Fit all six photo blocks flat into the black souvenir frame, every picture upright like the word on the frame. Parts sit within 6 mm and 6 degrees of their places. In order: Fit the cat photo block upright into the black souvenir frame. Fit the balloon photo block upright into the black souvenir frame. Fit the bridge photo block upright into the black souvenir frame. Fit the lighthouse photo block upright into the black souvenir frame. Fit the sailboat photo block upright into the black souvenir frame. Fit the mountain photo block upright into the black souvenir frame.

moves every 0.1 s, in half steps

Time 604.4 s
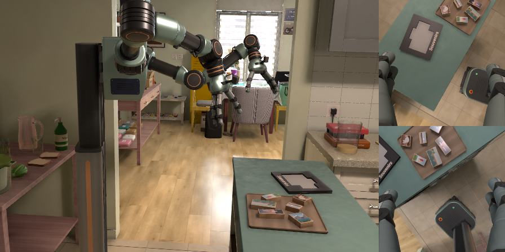C513 R538565583532594491441513420126t500425646i512574647m488574647e463489535 L585554683517585451408496461126t500575645i512426647m488426647e509549714

R496498501 L498498502
R496494501 L498494502
R496482501e502482502 L496482501e502484500
R498466500e502466502 L495468503e500468500
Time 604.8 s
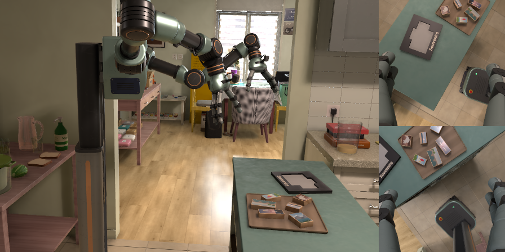C513 R538563583532594492441513420126t500425646i512574647m488574647e463488536 L586552683517585451408496461126t500575645i512426647m488426647e509548714

R496452499e502452502 L495454503e500454500
R496444501e499442504 L495444503e504446503
R496444501e499444506 L496444501e504446501
R496450501e501448504 L498450502e502450500
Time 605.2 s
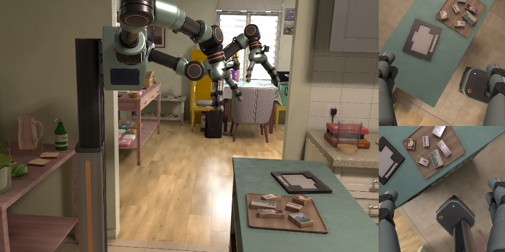C513 R538552583532594492441513420126t500425646i512574647m488574647e462478536 L585542683517585451408496461126t500575645i512426647m488426647e510538714

R496456501e504452503 L498456502e500454500
R496456501e502452502 L498454502e502454502
R496458501e502456502 L498458502e500458502
R496458501e502456502 L497458504e502458502
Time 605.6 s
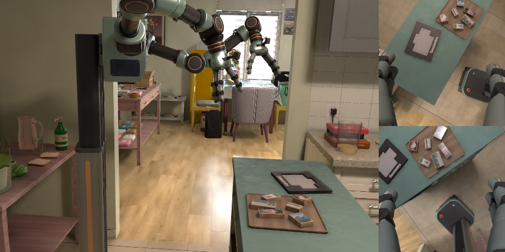C513 R538544583532594492441513420126t500425646i512574647m488574647e462469536 L586533683517585451408496461126t500575645i512426647m488426647e510529714

R496458501e502456502 L495458503e500458502
R496458501e502456502 L495458503e500458502
R496460501e504458501 L496460501e500458500
R496466499e506462499 L498466502e498460500
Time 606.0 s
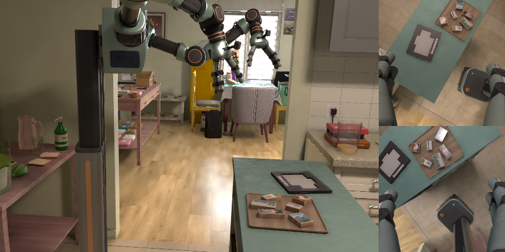C513 R538536583532594491441513420126t500425646i512574647m488574647e462461536 L585525683517585451408496461126t500575645i512426647m488426647e510521714

R496482499e506476499 L498482502e498474500
R496494501
hold
hold
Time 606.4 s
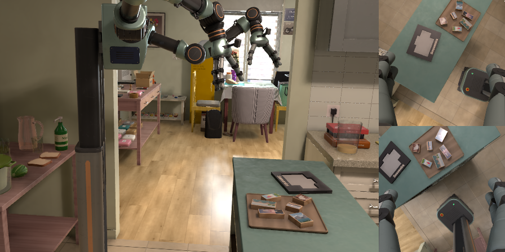C513 R538535583532594492441513420126t500425646i512574647m488574647e463458536 L586524683517585451408496461126t500575645i512426647m488426647e509518714

hold
L495496503
B501499497
B504498490
B508496480
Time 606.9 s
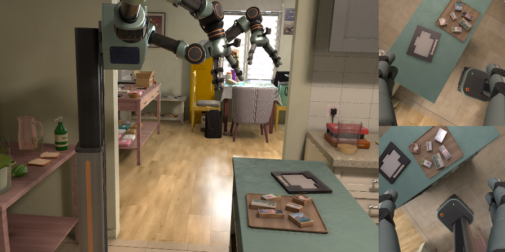C513 R537534582532594491440513421126t500425646i512574647m488574647e462458535 L586524681516585451408496462126t500575645i512426647m488426647e510518713

B513493469
B517491460
B520489452
B523487443
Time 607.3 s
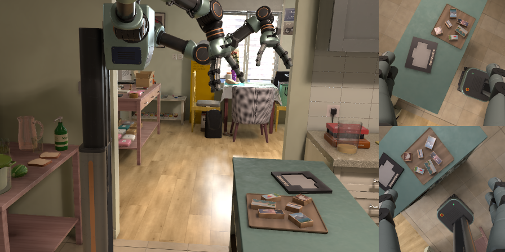C513 R534535568531594488432513428126t500425646i512574647m488574647e455458529 L594524661511585449404495472126t500575645i512426647m488426647e522518701

B526484436
B528483430
B530481423
B531481420
